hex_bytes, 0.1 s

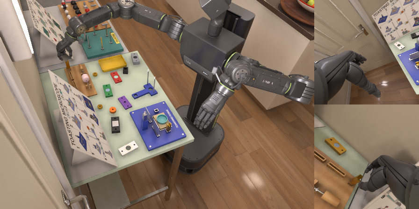R -441 950 1111, 0 100 0, -90 0 -43, 18, tips 13 18 104, 12 60 105, 6 37 62, -9 34 55, -18 33 50. L 228 749 587, 0 100 0, 73 0 68, 81, tips 13 10 103, 18 -89 104, 3 -90 105, -11 -90 102, -24 -88 86. Base. Camera 1046, 5 76 64, 100 -6 0

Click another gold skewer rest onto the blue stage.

802804873800800800C60800800800800800800800800800800800800800800800800800800800800800000800800800800800800800800800800800800800800800800800800
